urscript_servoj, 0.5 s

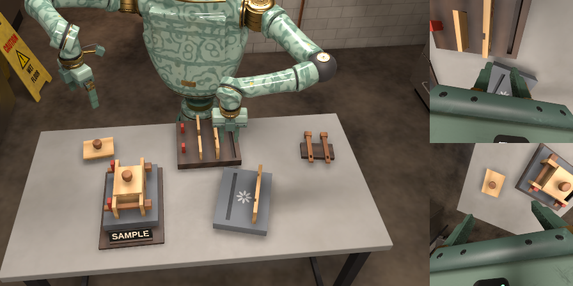R joints 120 44 -107 96 -107 109 -135, 481 -236 1169, 0 0 -100, 51 86 0, 110. L joints 85 51 -92 119 111 -102 113, 398 212 995, 1 0 -100, -23 97 0, 36. Torso joints 393. Base. Camera 1300 371 1968, -66 -15 -74, -23 97 0
servoj([2.0952, 0.7646, -1.8628, 1.6799, -1.8665, 1.9009, -2.3533]) # right
rq_move(0) # right
servoj([1.4813, 0.8952, -1.6060, 2.0779, 1.9374, -1.7797, 1.9804]) # left
rq_move(173) # left
set_torso([0.393])
set_base([0.000, 0.000, 0.0000])

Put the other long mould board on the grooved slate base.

servoj([1.4986, 0.7477, -1.7068, 2.3025, 1.8799, -1.7747, 2.4460]) # left
set_base([0.000, 0.000, 0.0001])
